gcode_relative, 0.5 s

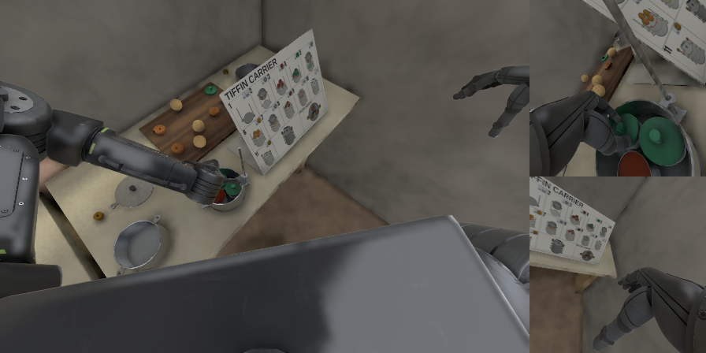R 320 -467 337, 0 0 -100, 100 0 0, 81, tips 13 -11 103, 18 89 104, 3 90 105, -11 90 102, -24 88 86. L 412 84 60, 2 0 -100, -99 -13 -2, 14, tips 12 -21 104, 12 -59 106, 5 -36 62, -8 -34 56, -18 -33 50. Base. Camera 113 -13 616, 45 -8 -89, -17 -98 0

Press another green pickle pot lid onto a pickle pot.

T1 G91 G1 X-1.9 Y0.1 Z0.7
T2 G91 G1 X-1.2 Y0.0 Z-9.4 A0.0 B0.0 C0.0 S15.7
T2 M100 (thumb) 0.4 -0.2 0.1
T2 M100 (index) 0.5 1.5 -0.5
T2 M100 (middle) 0.0 -0.1 1.2
